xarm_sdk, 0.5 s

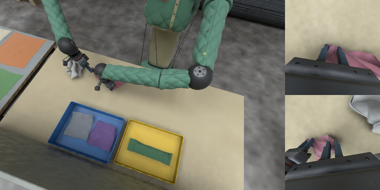R 605 -392 78, 0 34 -94, -51 -81 -30, 13. L 660 -239 14, 0 0 -100, -39 -92 0, 29. Base. Camera 988 84 847, -39 -9 -92, -31 95 4
right.set_servo_cartesian([604.8, -392.2, 77.8, -162.5, 10.0, -29.1])
right.set_gripper_position(99)
left.set_servo_cartesian([660.0, -239.0, 13.6, 179.9, 0.0, -23.1])
left.set_gripper_position(226)
base.move(0.0, 0.0, 0.0)

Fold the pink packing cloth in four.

right.set_servo_cartesian([604.8, -392.4, 78.0, -162.5, 10.0, -29.1])
right.set_gripper_position(51)
left.set_servo_cartesian([658.8, -240.7, 10.0, 180.0, 0.2, -23.1])
left.set_gripper_position(122)
